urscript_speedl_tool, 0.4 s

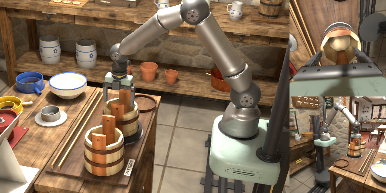R -75 864 1437, 0 100 0, 97 0 -26, 108. Base. Camera 1042, 2 50 86, 100 -4 0

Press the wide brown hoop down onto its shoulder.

speedl(in_tool([0.004, 0.065, -0.001, -0.02, 0.01, -0.43]), a=5)
rq_move(5)
set_base([0.000, 0.000, 0.000])
